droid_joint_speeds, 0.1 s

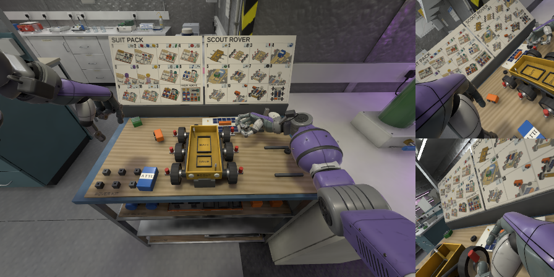R joints 68 20 -12 51 92 -71 -5, 624 -118 923, -24 89 -40, 97 26 0, 20, tips 17 23 106, 17 72 108, 7 44 74, -10 40 66. L joints 69 58 -17 129 67 -98 31, 450 240 1080, 0 0 -100, -97 26 0, 33, tips 15 -14 125, 15 -79 125, 6 -44 74, -10 -40 66. Torso joints 436. Base. Head 0 45. Camera 166 0 1322, 71 0 -70, 0 -100 0

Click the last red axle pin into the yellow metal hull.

[-0.08, 0.18, -0.16, 0.61, -0.28, 0.12, 0.54, 0.78, 0.000, 0.000, 0.000, 0.000, 0.000, 0.000, 0.000, 0.000, 0.000, 0.000, 0.000, 0.000, -0.01, 0.01, 0.01, 0.00, 0.00, 0.01, 0.00, 0.65, 0.000, 0.000, 0.000, 0.000, 0.000, 0.000, 0.000, 0.000, 0.000, 0.000, 0.000, 0.000, 0.000, 0.000, 0.000, 0.00, 0.00, 0.00]
